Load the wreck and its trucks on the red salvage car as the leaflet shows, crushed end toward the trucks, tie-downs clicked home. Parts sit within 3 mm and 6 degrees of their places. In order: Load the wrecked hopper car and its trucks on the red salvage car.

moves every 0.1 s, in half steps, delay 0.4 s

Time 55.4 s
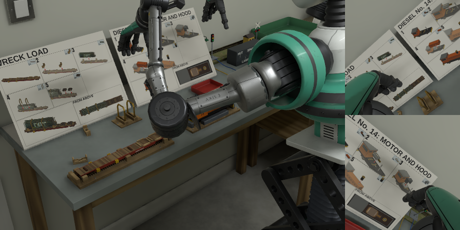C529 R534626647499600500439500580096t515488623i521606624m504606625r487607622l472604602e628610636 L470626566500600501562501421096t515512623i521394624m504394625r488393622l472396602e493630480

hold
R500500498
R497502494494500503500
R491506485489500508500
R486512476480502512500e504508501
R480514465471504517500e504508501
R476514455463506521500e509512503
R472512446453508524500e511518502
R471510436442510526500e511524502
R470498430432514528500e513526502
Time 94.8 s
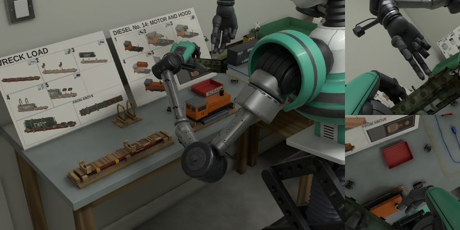C529 R531631604473571435526571566060t515509624i524584626m506585625r490540566l479539560e617605631 L512644595527572564475570433031t515477624i523431625m506431625r490458556l478458551e515665478

R529510525515482504500 L467512461489486498500
R539514536519474505500 L451518441483480497500
R543514537521472506500 L443520431479476498500
R545516539523472506500 L436522426477474498500
R546516541523470506500 L434522426477472498500
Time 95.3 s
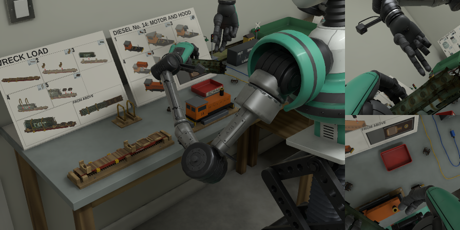C529 R534632607476573436522568570060t515509624i524584626m506585625r490540566l479539560e621604633 L508645591524574563479568429031t515477624i523431625m506431625r490457556l478458551e515664474

R546518541523470506500 L434522426477472498500
R546518541523470506500 L434524426477472498500
R548516540523472506500 L434524424477472498500
R548516540523472506500e566500507 L434524424477472498500
R547516538521470506500 L432524425475472498500
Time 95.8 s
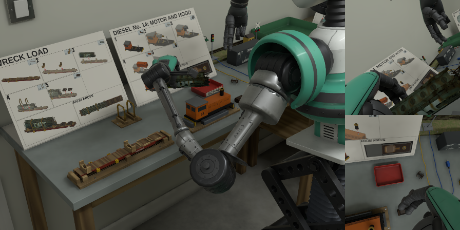C529 R545636617486583447500554584060t515509624i524584626m506585625r490540566l479539560e631605636 L494651574514583554497555417031t515477624i523431625m506431625r490457556l478458551e519659462

R545516539521470506500 L432524426475472496500
R546518541523472506500 L432524426477472496500
R546518541523472506500 L432524426477472498500
R548516540523470506500 L432524425477472498500
R547516538521470506500 L432524425475472498500
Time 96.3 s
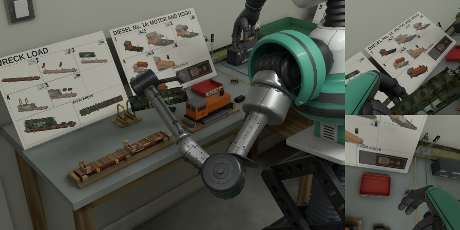C529 R557641628493592462474535590060t515509624i524584626m506585625r490540566l479539560e648606639 L476658554504592539520537409031t515477624i523431625m505431625r490457556l478458551e524656453

R547518538521472506500 L432524425475472498500e491474485
R548518540523472506500 L432524426477472498500
R548518540523470506500 L432524426477472498500
R548518540521470506500 L435524430479474498500
R550518540522472508500 L445518443482478499500
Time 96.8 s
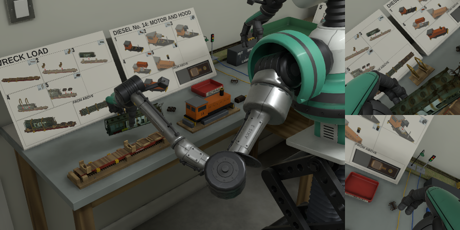C529 R569646639495598481449514585060t515509624i524584626m506585625r490540566l479539560e666610637 L459665534500598520543519412031t515477624i523431625m505431625r490457556l478458551e525653449

R549518538522472508500 L460514458486484500500
R542516533519476507500 L480506477492492501500
R533514527517480505500 L492502491
R519508517511488502500
hold
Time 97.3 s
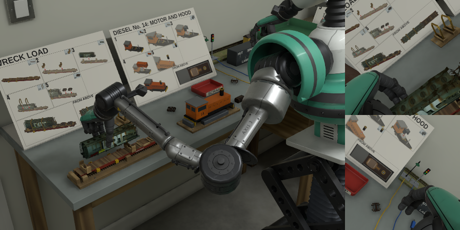C529 R582651650492600500429494570060t515509624i524584626m506585625r490540566l479539560e686613628 L443671516499600503562503422031t515477624i523431625m505431625r490457556l478458551e522647447

hold
hold
L502512500499500494500
R502500500 L502522500496500490500
L502518500
hold
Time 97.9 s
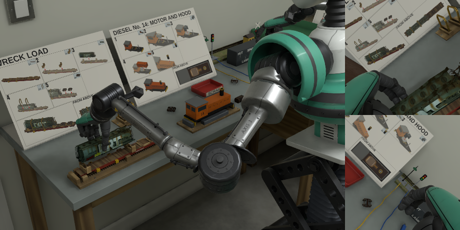C529 R587653655489599509421486560060t515509624i524584626m506585625r490540566l479539560e696613622 L441671514499600501564501423031t515477624i523431625m505431625r490457556l478458551e521646447

hold
L500498500
L500500500
L498504500498498500500
L498510500
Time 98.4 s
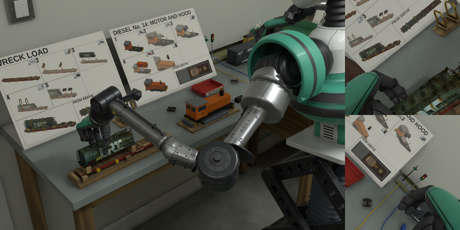C529 R587654655489599509421486560060t515509624i524584626m506585625r490540566l479539560e696613622 L441675514503600499564497423031t515477624i523431625m505431625r490457556l478458551e520646447

L500514500498498502500
L502514500
L502508500
hold
hold
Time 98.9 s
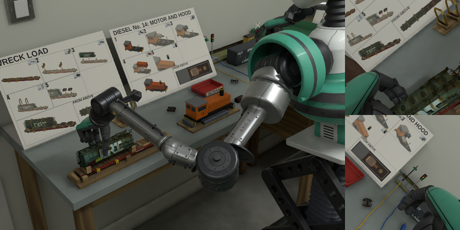C529 R587654655489599509421486560060t515509624i524584626m506585625r490540566l479539560e696613622 L441676514503600498565497424031t515477624i523431625m505431625r490457556l478458551e520646448

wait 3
Lt502470490i499516496m500515495
Lt501487497i500507498m500506498
Lt500501500i499500500m499500500
Lt500501500i499499500m500499500
Lt500501500i499498500m500498500
Lt500501500i500498500m500498500
Lt500504500i500496500m500496500
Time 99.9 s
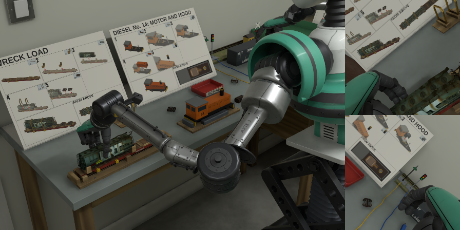C529 R587654655489599509421486560060t515509624i524584626m506585625r490540566l479539560e696613622 L441678514502600498565497424031t515477624i524431626m506431625r490457556l478458551e521646447

Lt500507500i500493500m500492500r500502503l500501501
Lt500505500m501494500r500502506l501502505
Li501497500r500501505l501501504
Lt501500500r500500503l501501506
Lr500500502
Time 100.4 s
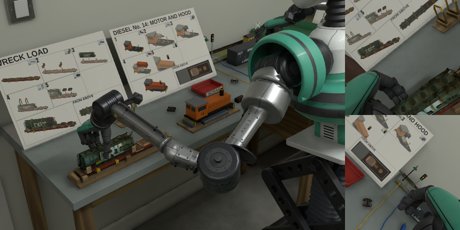C529 R587654655489599509421486560060t515509624i524584626m506585625r490540566l479539560e696613622 L441678514502600498565497424038t514481625i523427626m505427626r490457556l478458551e521646447

Lr500500502l500501504
L500498500r500500502l500500502
Lr500500502
Lr500500502
L500496500
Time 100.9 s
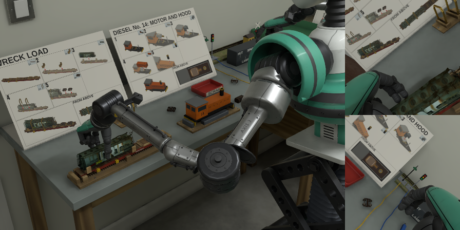C529 R587654655489599509421486560060t515509624i524584626m506585625r490540566l479539560e696613622 L441678514502600498565497424049t515485625i524422626m506421626r490459563l478461558e521646447

L500478500r500500501
L500454502
L506446523e478474502
L511456553500502500500
L519476584
L522492604
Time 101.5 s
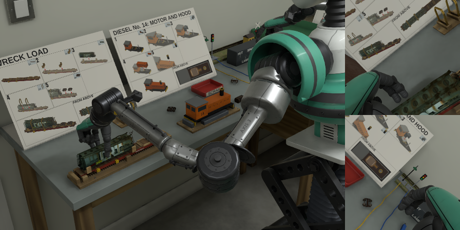C529 R587654655489599509421486560060t515509624i524584626m506585625r490540566l479539560e696613622 L441673514502600498565497424049t515485625i524422626m506421626r490459566l478461559e520645447

L524502614
L524504616502502502500
L522504606
L520504594
L515502589502500502500e451330557
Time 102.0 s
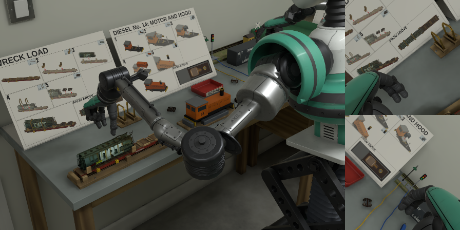C529 R587654655489599509421486560060t515509624i524584626m506585625r490540566l479539560e696613622 L445667532502600497564497423049t515485625i524422626m506421626r490459566l478461559e512638450

L517502597e461332592
L526508613504502501500
L525506618
L523504610
L519502588
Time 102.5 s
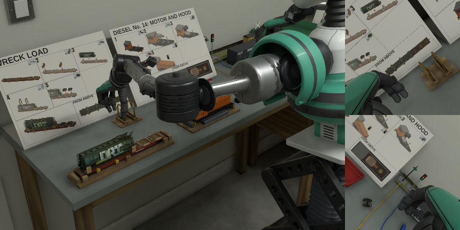C529 R587653655489599509421486560060t515509624i524584626m506585625r490540566l479539560e696613622 L450668558501600498563498423049t515485625i524422626m506421626r490459566l478461559e498608461

L515502562504502501500
L507500531
L502500510
hold
L500498500500500500500
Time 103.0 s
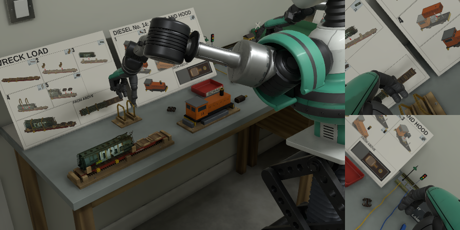C529 R587654655489599509421486560060t515509624i524584626m506585625r490540566l479539560e696613622 L456670586500600499562499422049t515485625i524422626m506421626r490459566l478461559e493587492

hold
hold
Li500499500
Lt500504501i499494501m499507497
Lt500513501i496485501m499522485
Lt500521499i495478499m499532466
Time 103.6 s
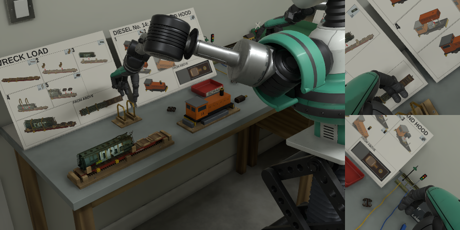C529 R587654655489599509421486560060t515509624i524584626m506585625r490540566l479539560e696613622 L456670587500600500562500421049t515485625i524422626m506421626r490459566l478461559e493586493

Lt500521498i494480497m500525460
Lt500515498i495488497m501512470
Lm501502483
hold
hold
L499506504500498500500t500492501i499504501m500500499
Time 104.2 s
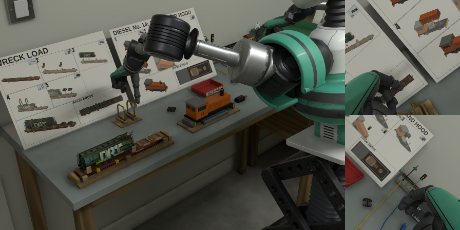C529 R587654655489599509421486560060t515509624i524584626m506585625r490540566l479539560e696613622 L456670587500600500562500421064t515506625i519399625m505454592r490459566l478461559e493586493

L500512510500496500500t500486502i499509502
L500516512500494500500t500485501i500511501
L500516510t500488500i500513500
L499516504t500490500i500511500
L498516500t500495500i500505500
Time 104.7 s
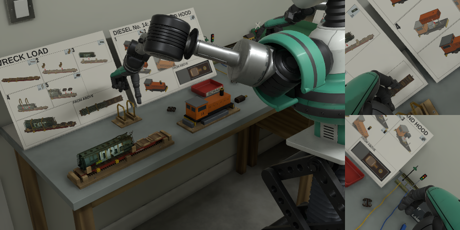C529 R587653655489599509421486560060t515509624i524584626m506585625r490540566l479539560e696613622 L456670587500600500562500422069t515510623i515395624m506456575r490459566l478461559e493586494

L500516500t500496500i500506500
L500516500t500496500i500504500m500500499
L500516500t500485499i501515500m500500497r500500498l501500498
L500516500500498500500t500499500i500503500m500501500r500500501l501500500
L500516500i500498500m500500501r500500501
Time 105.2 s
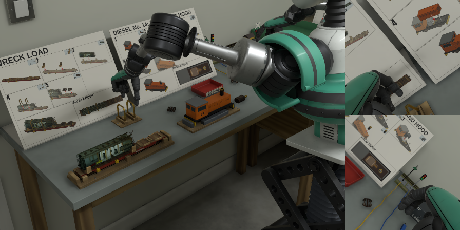C529 R587654655489599509421486560060t515509624i524584626m506585625r490540566l479539560e696613622 L456675589500600500564500423041t515491625i515413625m506456575r490459566l478461559e492588498

L500516500t500507500
L500514498
L500512498
hold
L500502500
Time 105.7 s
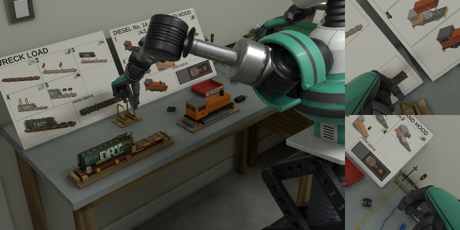C529 R587654655489599509421486560060t515509624i524584626m506585625r490540566l479539560e696613622 L456679589500600500565500424032t515485625i515421625m506457574r490460566l479461559e492589500

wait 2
Lt500496500i500502500
Lt500494500i500505500
hold
Lt500496500i500505500
Lt500497500i500505500
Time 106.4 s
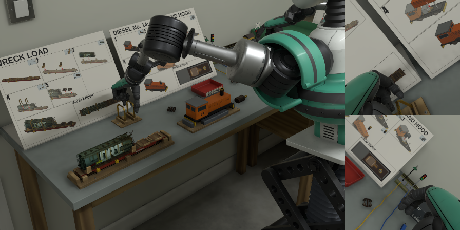C529 R587654655489599509421486560060t515509624i524584626m506585625r490540566l479539560e696613622 L456681589500600500565500424036t515488624i515418626m506456574r490459566l479461559e491590500

Lt500497500i500505500
Lt500501500i500505500
Lt500496499i500504499
Lt501488498i501511498m500500497r500500498l500500498
Lt501479496i502517496r500500497
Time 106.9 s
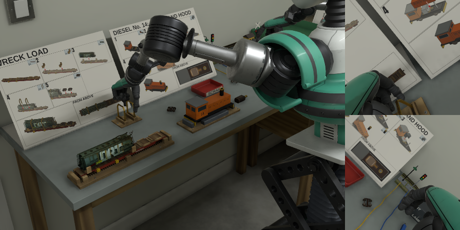C529 R587654655489599509421486560060t515509624i524584626m506585625r490540566l479539560e696613622 L456681589500600500565500424027t515482624i515425626m506456574r490459566l479461559e491590500

L502498500t501479496i502519496m500500497r500500497l501500497
L502488500t501479496i502520495m500500497r500500497
L500474500m500500497r500500497l501499498
L500460500m500500497r500500497l500500498
L499450496m500500497r500500497l500500498
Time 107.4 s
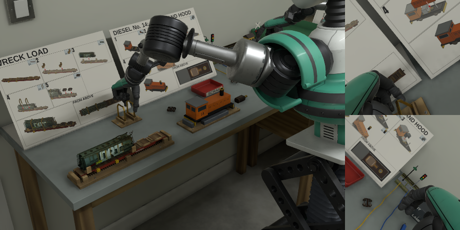C529 R587654655489599509421486560060t515509624i524584626m506585625r490540566l479539560e696613622 L456681589500600500565500424024t515481624i515427625m506456572r490460564l479461558e491590500

L499434480
L495420462m500500497r500499497l500499498
L492422443
L491438426m500500497l500499498
L491464412
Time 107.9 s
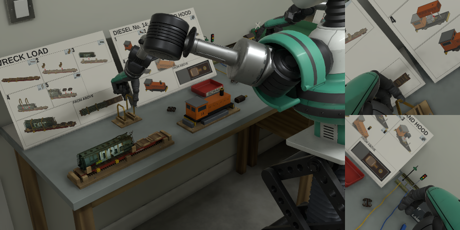C529 R587654655489599509421486560060t515509624i524584626m506585625r490540566l479539560e696613622 L456674589500600500565500424024t515480624i515427625m506456567r490460560l479460554e492587497

L489484404m500499498r500499499l500499499
L490496406
L491500414
L494502418498502500500r499499499e529670432
L493502412e541686458
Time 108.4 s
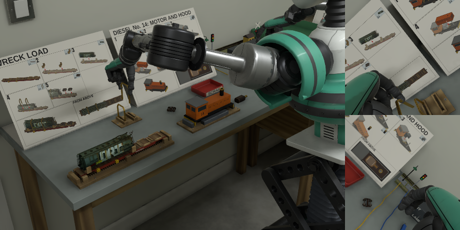C529 R587654655489599509421486560060t515509624i524584626m506585625r490540566l479539560e696613622 L454657571500600501565501424024t515480624i515427625m506456563r490459557l478459552e496592470

L486504399
L486502397
L488504397
L488506398
L489510411
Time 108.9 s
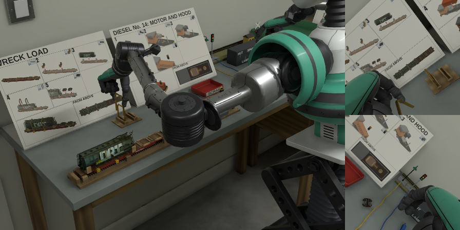C529 R587653655489599509421486560060t515509624i524584626m506585625r490540566l479539560e696613622 L451657551499600501565501424024t515480624i515427625m506455562r490458556l478458551e502625456

L490514429
L494512452
hold
hold
hold
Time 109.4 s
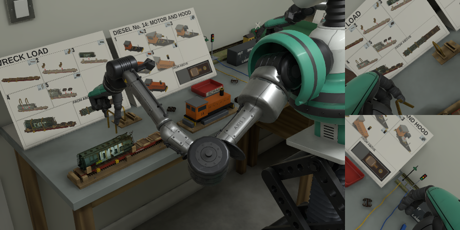C529 R587654655489599509421486560060t515509624i524584626m506585625r490540566l479539560e696613622 L448658526499600501565501424024t515480624i515427625m506455562r489457556l478458551e516646451

hold
hold
hold
L500500500
hold
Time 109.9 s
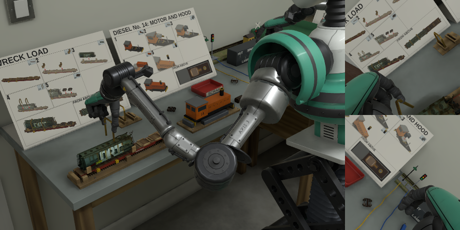C529 R587654655489599509421486560060t515509624i524584626m506585625r490540566l479539560e696613622 L448659520499600500565500424024t515480624i515427625m506455562r489457556l478458551e519648450

hold
L500518500
L502538500
L502550498
L500550498502500502500
L500548500
L500542500502500500500
L500526500e507500495
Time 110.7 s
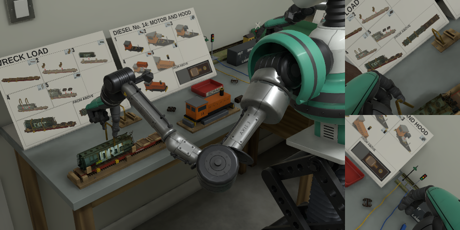C529 R587654655489599509421486560060t515509624i524584626m506585625r490540566l479539560e696613622 L448665520499600499565500424024t515480624i515427625m506455562r489457556l478458551e520649450

Le501496496
hold
hold
hold
L502502500
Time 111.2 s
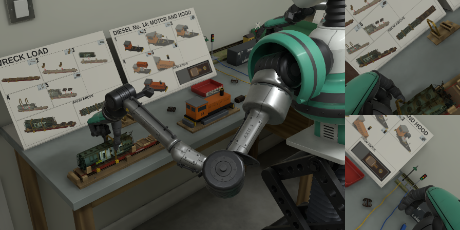C529 R587653655489599509421486560060t515509624i524584626m506585625r490540566l479539560e696613622 L448675520499600501565501424024t515480624i515427625m506455562r489457556l478458551e524653450

L504504497
L502504498
hold
L500500500
hold
hold
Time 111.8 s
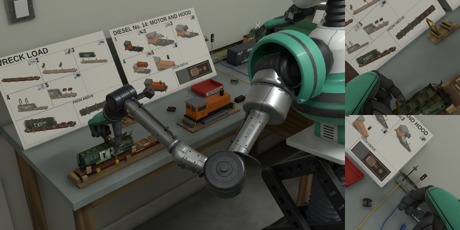C529 R587654655489599509421486560060t515509624i524584626m506585625r490540566l479539560e696613622 L448675519499600501565501424024t515480624i515427625m506455562r489457556l478458551e524653449

L500504500
L500508500
L500510500
L502508500
L502506500
hold
L500500500
